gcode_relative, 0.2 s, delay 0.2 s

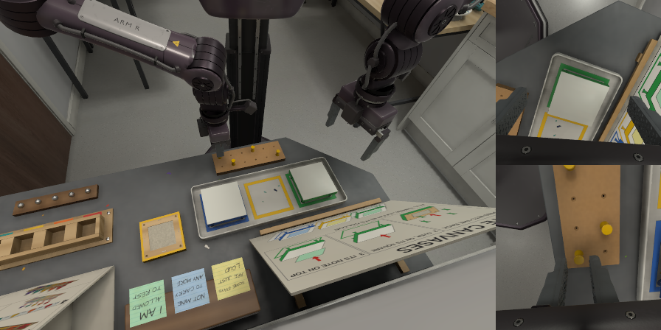R 336 -87 857, 0 0 -100, 97 25 0, 23. L 391 228 970, 0 0 -100, 87 50 0, 110. Base. Camera 772 -25 1415, -56 3 -83, 2 100 2

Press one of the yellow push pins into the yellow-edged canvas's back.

T1 G91 G1 X0.8 Y0.5 Z-13.1
